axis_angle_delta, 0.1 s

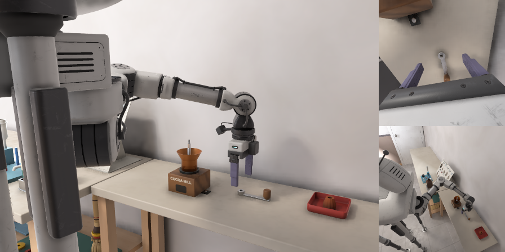R 742 30 60, 0 0 -100, 97 25 0, 96. Base. Camera -24 -544 425, 67 71 -21, 72 -69 -1

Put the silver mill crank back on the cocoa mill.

position: 0.0 0.0 -0.5; gripper: 5.6
base: 0.0 0.0 0.0
